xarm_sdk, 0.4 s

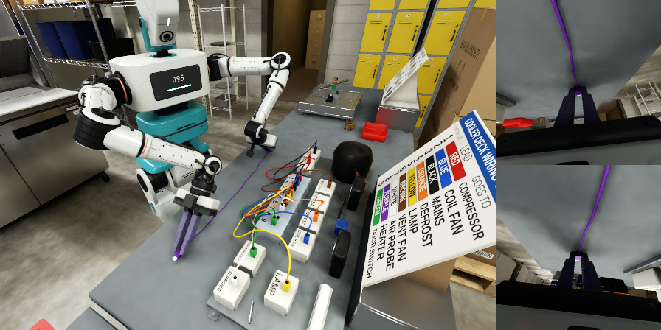R 507 -289 18, 21 -67 -71, 95 30 0, 15. L 315 326 19, -25 66 -70, -94 -34 1, 15. Base. Camera 971 -449 599, -60 58 -55, 71 71 -3
right.set_servo_cartesian([507.3, -289.1, 17.9, 179.9, 44.9, 107.5])
right.set_gripper_position(98)
left.set_servo_cartesian([315.2, 326.1, 18.9, 179.4, 45.2, -70.5])
left.set_gripper_position(101)
base.move(0.0, 0.0, 0.0)

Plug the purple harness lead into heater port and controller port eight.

right.set_servo_cartesian([506.6, -288.1, 24.1, 178.2, 43.9, 105.3])
right.set_gripper_position(0)
left.set_servo_cartesian([316.4, 323.8, 26.8, 181.0, 44.3, -68.3])
left.set_gripper_position(0)
